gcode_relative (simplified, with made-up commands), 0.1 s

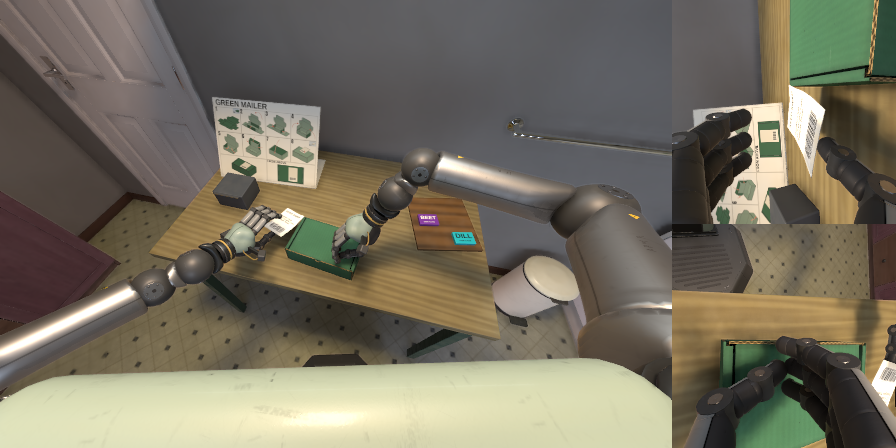R 436 -23 902, -17 51 -84, 23 85 47, 0, tips 0 -6 142, 23 2 146, 0 8 148, -23 3 146. L 536 184 913, 76 -53 -37, -30 21 -93, 60, tips 0 40 145, 23 -38 147, 0 -38 147, -23 -38 147. Base. Camera 128 -1 1460, 59 -2 -80, -3 -100 0

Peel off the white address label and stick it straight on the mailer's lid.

T1 G91 G1 X0.1 Y-0.4 Z0.3
T2 G91 G1 X0.0 Y0.0 Z0.0 A0.0 B0.0 C0.0 S60.7
